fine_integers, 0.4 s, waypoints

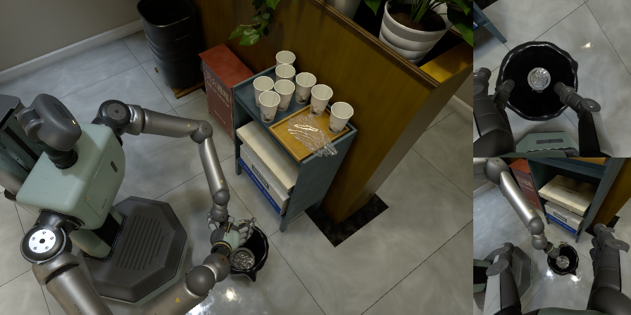R 554 -12 817, -1 81 -59, 100 -4 -7, 126, tips 0 -75 145, 23 74 147, 0 74 147, -23 74 147. L 576 69 384, 44 -13 -89, 2 -99 16, 65, tips 0 12 145, 23 -95 134, 0 -70 147, -23 -97 133. Camera 665 -398 1859, -12 52 -85, 98 20 -1
55393,-1165,81657,-17009,-15860,-7964,12610,0,-7529,14510,2303,7362,14675,0,7362,14675,-2303,7362,14675,57573,6908,38403,29154,848,6745,6454,0,1216,14547,2303,-9473,13406,0,-7008,14667,-2303,-9688,13333

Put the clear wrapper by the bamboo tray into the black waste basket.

55393,-1154,81654,-17017,-15872,-7972,12610,0,-7528,14510,2303,7360,14675,0,7360,14675,-2303,7360,14675,59283,10297,49868,29320,-114,6993,6405,0,1152,14514,2303,-10300,12903,0,-7044,14656,-2303,-10441,12734
